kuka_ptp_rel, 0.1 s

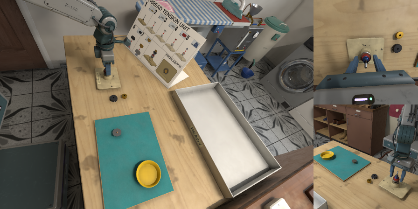R joints -28 40 -1 83 0 57 21, 583 270 74, 1 0 -100, 11 -99 0, 45. Torso joints 436. Camera 562 -274 598, 32 50 -81, 94 -24 23

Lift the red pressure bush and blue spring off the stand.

GRIP(18.9)
